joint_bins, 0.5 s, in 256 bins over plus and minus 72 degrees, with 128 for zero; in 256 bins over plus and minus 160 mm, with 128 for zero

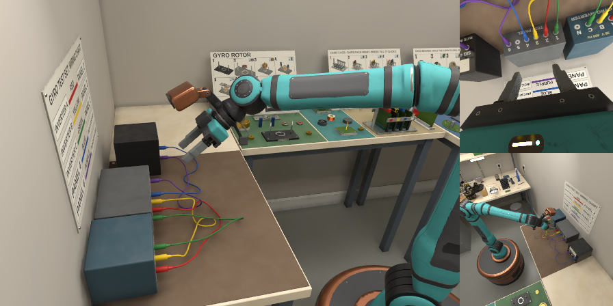R joints 22 -6 109 40 41 -57, 716 -168 205, 73 16 -67, -21 98 0, 63. Base. Camera 638 604 663, -4 -86 -51, -100 3 4

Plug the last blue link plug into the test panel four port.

128 127 127 127 130 129 161 128 128 128
